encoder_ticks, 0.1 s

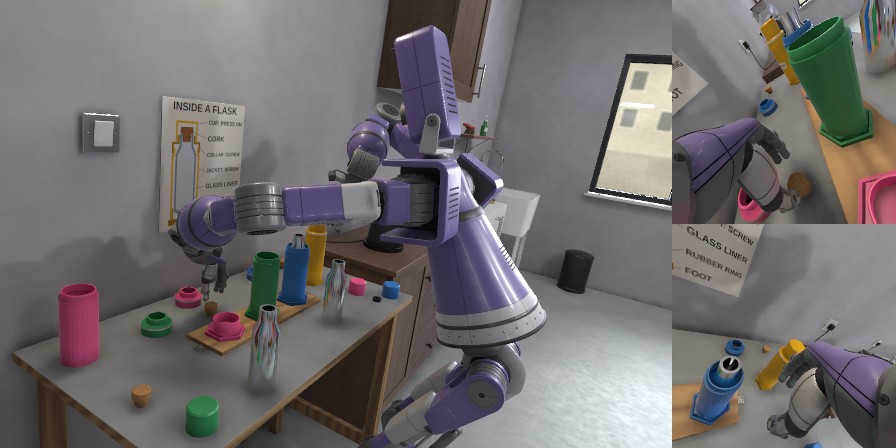R joints 146 10 -105 130 -89 99 -26, 357 -16 260, 2 -1 -100, 78 -63 2, 48, tips 15 15 124, 24 78 125, 7 78 125, -10 40 67. L joints 108 52 -108 70 134 -51 -79, 548 261 66, 0 0 -100, -26 97 0, 46, tips 15 -16 124, 24 -77 125, 7 -78 125, -10 -40 66. Torso joints 432. Base. Camera -246 1052 571, 47 -85 -24, -85 -51 13
3708,2157,859,3526,1037,3172,1749,48,15,15,124,24,78,125,7,78,125,-10,40,67,3275,2639,823,2847,3571,1469,1153,46,15,-16,124,24,-77,125,7,-78,125,-10,-40,66,432,0,0,2048

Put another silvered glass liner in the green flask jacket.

3697,2049,893,3498,1101,3185,1849,48,15,15,124,24,78,125,6,79,125,-10,40,67,3268,2638,825,2837,3576,1466,1141,47,15,-16,125,23,-78,125,6,-78,126,-10,-41,66,433,0,0,2048
